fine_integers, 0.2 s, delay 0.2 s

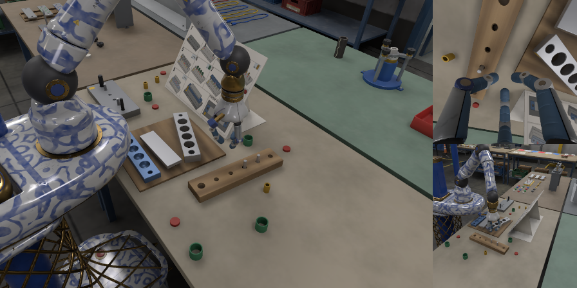R 408 -244 102, 1 0 -100, 37 93 1, 27, tips 0 -21 146, 19 11 147, -19 11 146. Base. Camera -172 -701 707, 58 50 -64, 68 -73 3
40837,-24354,10234,5936,30776,72,2688,0,-2117,14644,1852,1073,14673,-1891,1075,14631,0,0,0

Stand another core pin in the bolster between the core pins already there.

41594,-30199,9512,5081,30878,-35,2697,0,-2112,14643,1860,1080,14657,-1896,1088,14626,-13,-9,0
